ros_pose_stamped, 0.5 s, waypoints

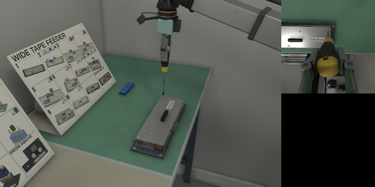R 806 -185 213, 0 0 -100, 5 -100 0, 32. Base. Camera 578 673 561, 30 -81 -50, -94 -35 0
pose: {position: {x: 0.8056, y: -0.1849, z: 0.2128}, orientation: {x: -1.000, y: -0.026, z: 0.000, w: 0.001}}
gripper: {position: 0.0322}
base: {forward: 0.0000, left: 0.0000, turn_left: 0.000}

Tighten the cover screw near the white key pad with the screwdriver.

pose: {position: {x: 0.8056, y: -0.1849, z: 0.2128}, orientation: {x: -0.799, y: -0.601, z: 0.001, w: 0.001}}
gripper: {position: 0.0000}
